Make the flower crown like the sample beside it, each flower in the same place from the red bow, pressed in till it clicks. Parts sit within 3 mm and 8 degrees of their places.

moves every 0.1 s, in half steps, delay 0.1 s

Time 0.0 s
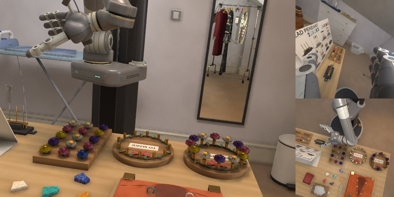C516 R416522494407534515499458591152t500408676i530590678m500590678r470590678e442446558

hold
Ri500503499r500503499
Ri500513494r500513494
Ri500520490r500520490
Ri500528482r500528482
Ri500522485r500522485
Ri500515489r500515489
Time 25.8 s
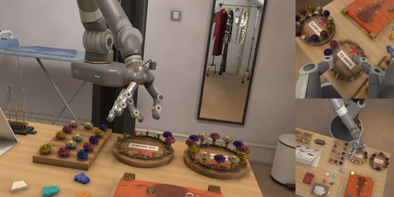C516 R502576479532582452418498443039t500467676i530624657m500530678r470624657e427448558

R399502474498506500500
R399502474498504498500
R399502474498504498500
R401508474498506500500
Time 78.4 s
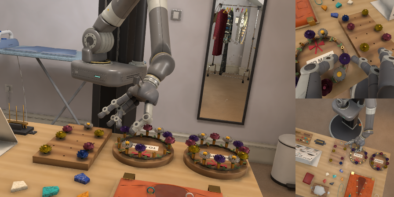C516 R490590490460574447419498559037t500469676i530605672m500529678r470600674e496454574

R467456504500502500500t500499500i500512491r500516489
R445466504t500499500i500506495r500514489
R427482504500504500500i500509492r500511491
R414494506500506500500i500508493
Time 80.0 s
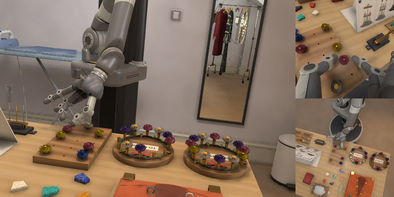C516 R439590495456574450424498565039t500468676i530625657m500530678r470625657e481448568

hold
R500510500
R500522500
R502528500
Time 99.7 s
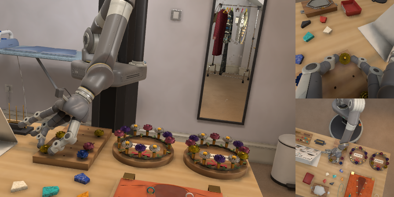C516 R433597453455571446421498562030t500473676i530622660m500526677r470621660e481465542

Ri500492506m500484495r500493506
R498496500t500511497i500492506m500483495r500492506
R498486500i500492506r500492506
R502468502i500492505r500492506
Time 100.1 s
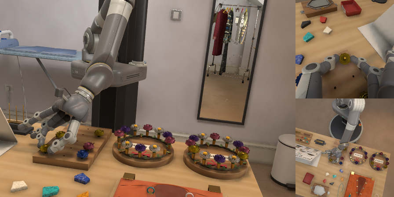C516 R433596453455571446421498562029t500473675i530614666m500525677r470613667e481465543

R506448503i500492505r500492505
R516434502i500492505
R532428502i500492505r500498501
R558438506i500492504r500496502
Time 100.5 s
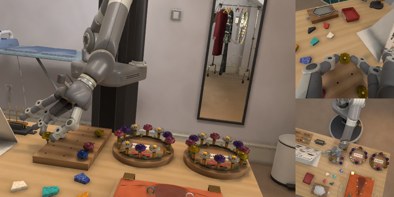C516 R439581454455571445421498562029t500473675i530603673m500525677r470606671e478456552

R580456509i500495503r500495502
R591476511
R597492511i500497501r500495502
R599498512i500498500r500494503
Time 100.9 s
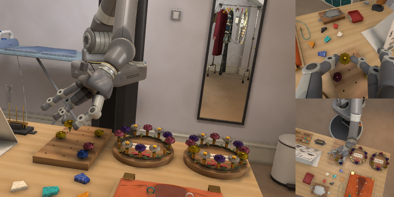C516 R456576456455571445421498562029t500473675i530599675m500525678r470600674e480453558

R599500512
R599500512i500498501r500496502
R601502512
R599500512
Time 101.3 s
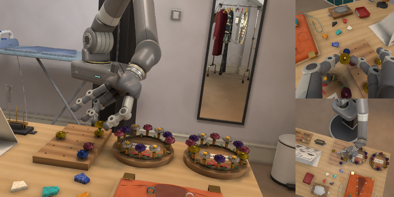C516 R481576459455571446422498562029t500473675i530596676m500525677r470595676e486455560

R599500512e539518507
R599500512e541522508
R600500510498500500500
R599506512
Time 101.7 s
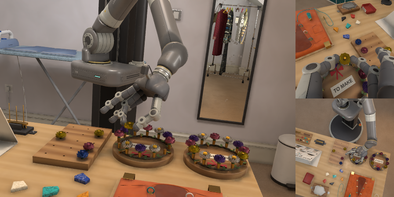C516 R501576461455571445422498562029t500473675i530595676m500525677r470595676e495460561

R597518511
R589530510
R576540508
R554538505
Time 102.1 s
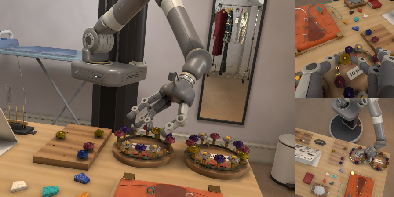C516 R520583463455570445422498562029t500473675i530595676m500525677r470595676e505469559

R530526504
R512514502
hold
hold
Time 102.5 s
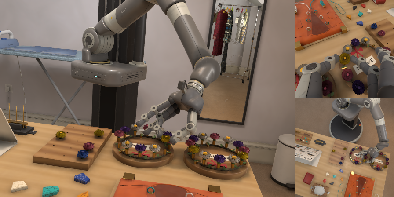C516 R524587464455570445422498562029t500473675i530595676m500525677r470595676e508473558

hold
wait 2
R500502500
R500506500
R500510500
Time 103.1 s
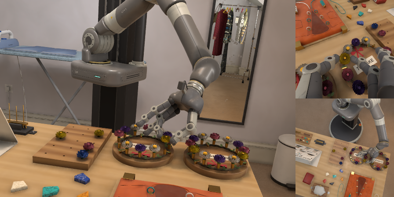C516 R524587464455570445422498562029t500473675i530595676m500525677r470595676e508473558

R500510500
R500510500
R500510500
R500510500
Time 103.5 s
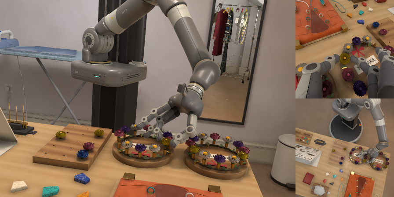C516 R525590464455570445422498562029t500473675i530595676m500525677r470595676e509474558

R500510500
R500508500
hold
hold
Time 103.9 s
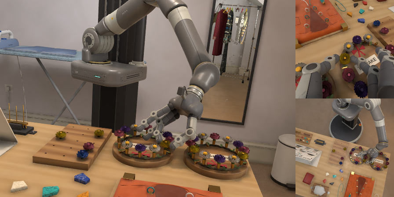C516 R525591464455570445422498562029t500473675i530595676m500525678r470595676e509475557

hold
R498510500t500514495m500477492
R498518500t500515495m500476491
R500516500t500516495m500476491
R500516502m500475491
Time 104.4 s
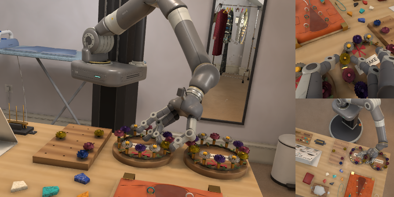C516 R524592464455570445422499562028t500474675i530595676m500525677r470595676e510476557

R500504502
R500494500
R500492500
hold
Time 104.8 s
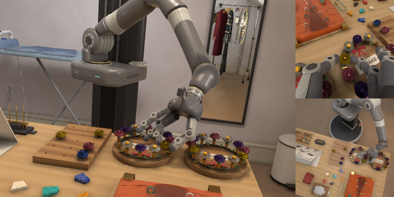C516 R525592464455571445422498562028t500474675i530595676m500525677r470595676e509476557

hold
R500496500t500508497m500487496
R500498500t500500499m500499500
Rt500498500m500501500
Rt500497500m500502500
Rt500497500m500503500
Rt500497500
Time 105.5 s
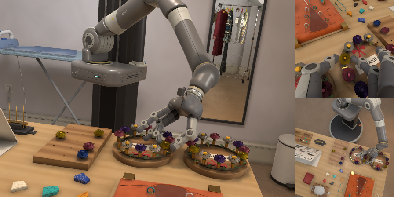C516 R525592463455570445422498562036t500470676i530595676m500529678r470595676e509475557

R498502502
Rt500498500i500511494r500511494
R500494500i500517491r500519490e501496506
R500484500i500523486r500520488e499490508
R491470505502498498500t500499500r500516489e484474510
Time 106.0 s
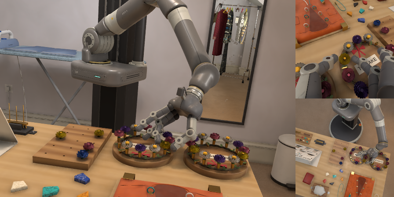C516 R524591463455570445422498562038t500468676i530607670m500530678r470609670e509475558

R476452511505494497500i500511491r500511491
R457448520507488495500i500507493r500512490
R437462530509482495500i500506495m500501500
R423478534511478493500r500505496
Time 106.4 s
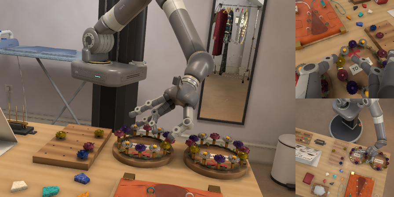C516 R518582467461574445417499556039t500468676i530621660m500530678r470621660e498461562

R414490537513476494500
R410496540513474494500
R410498540515474494500r500501499
R412498540515476494500
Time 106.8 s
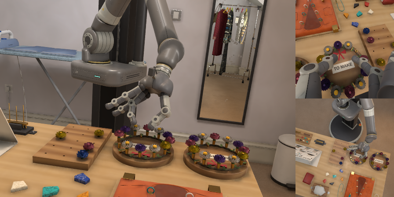C516 R499580475476580445408498539040t500468676i530624657m500531678r470624658e480448568

R410500540515476494500
R412506540517474496500
R412516538516474498500
R421528533514478498500
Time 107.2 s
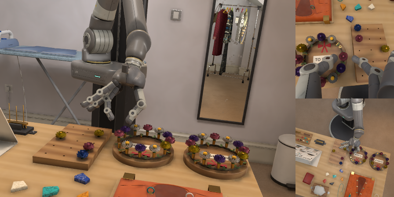C516 R480581484489587451402498520040t500468676i530624658m500531678r470625657e464441573

R433540529512482498500
R451538521508486499500
R472528512506492501500e512508488
R489516507e513506492
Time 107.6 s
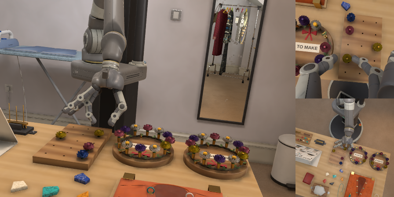C516 R467588490496590457400499506040t500468676i530624658m500531678r470625657e462442570

R496508501
R498502500500500500500
hold
hold
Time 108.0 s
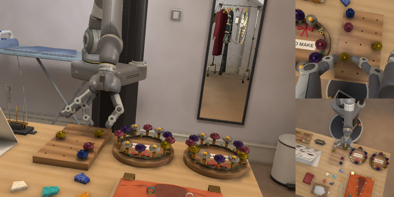C516 R467590491496591458400498506040t500468676i530624658m500531678r470625657e463442570

R500510502e527508498
R498518502e555514497
R500518502e570518502
R500518500e582526503
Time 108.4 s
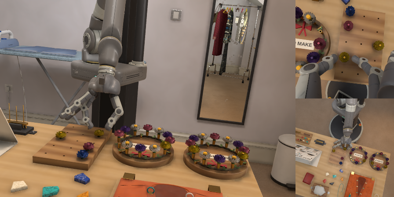C516 R467593491496591458400499506040t500468676i530624658m500531678r470625657e472444569

R498522498t500503500m500496500e587532500
R500520498t500505500m500495500e561528498
R500512498m500495500e535518499
R498504500t500505500m500495500
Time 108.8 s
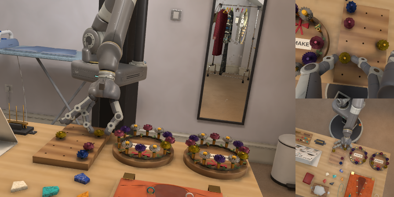C516 R466597491496591458400498506033t500471676i530624658m500527678r470625657e485450569

Rt500501500m500499500
Rt500503499i500499500m500492498r500497502
Rt500508497i500495504m500486495r500494505
Rt500511496i500492507m500481493r500493506
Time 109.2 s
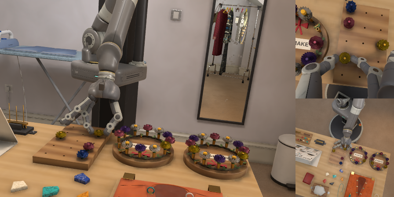C516 R466597491496591458400498506030t500472676i530620661m500525678r470622659e486450569

Ri500492506m500483494r500492506
R500502502t500511497i500494504m500482494r500492506
Ri500495504r500492506
Ri500493505r500492505
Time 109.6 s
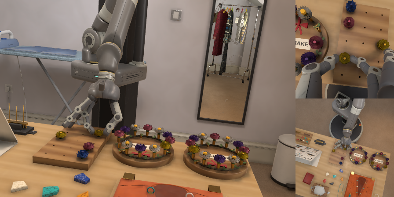C516 R466597491496591458400498506029t500473675i530611668m500525678r470612667e486450569

Ri500492505r500492505
Ri500496502r500492505
Rr500492505
R500498502i500498501r500492505
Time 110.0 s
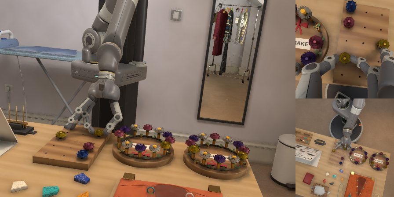C516 R466597491496591458400498506029t500472675i530605671m500525678r470602673e486450569

R500488502i500495503r500493503
R500480502
R500478502
R501478496m500483494r500497501e447476505
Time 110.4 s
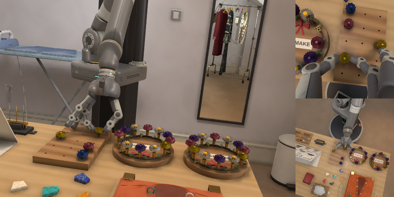C516 R466594491496591458400498506029t500472675i530601674m500525678r470597675e479447571

R503476494e484488514
R501476496e524498528
R502478500
R505476495
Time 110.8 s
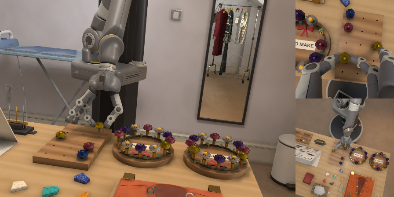C516 R467588490496591458400498506029t500472675i530600675m500525678r470594676e480445576

R517468480e542510530
R533462464
R552472445
R562488432
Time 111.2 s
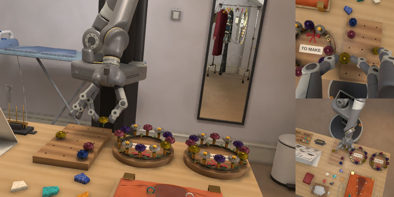C516 R474581483496591458400499506029t500472675i530600675m500525678r470594676e492450580

R562500432
R552506443
R536514461
R521522477
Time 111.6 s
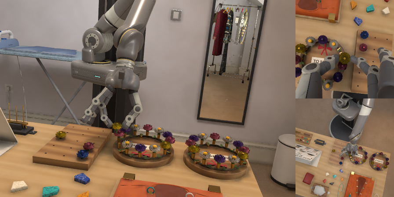C516 R485583470496591458400498506029t500472675i530600675m500525678r470594676e504460575

R510520489
R503512496
R498506502
hold
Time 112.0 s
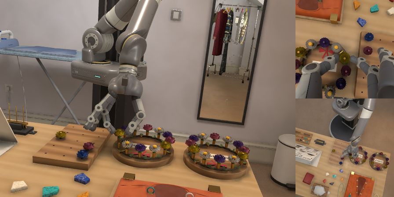C516 R486586469496591458400498506029t500472675i530600675m500525678r470594676e505461573

hold
hold
R500502500
R502508500
R502510500
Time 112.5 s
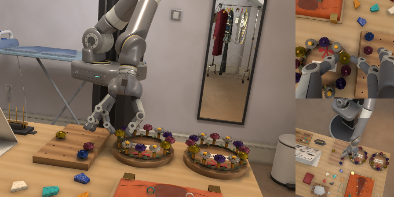C516 R486587469496591458400498506029t500472675i530600675m500525678r470594676e505461573

R500510500
R498510500
R500510500
R500510500
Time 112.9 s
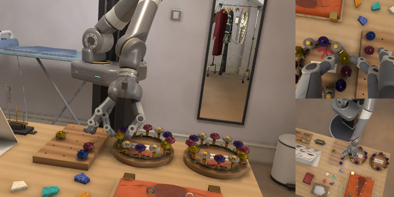C516 R486589469496591458400498506029t500472675i530600675m500525678r470594676e505462571

R500510500
R500508500
hold
hold
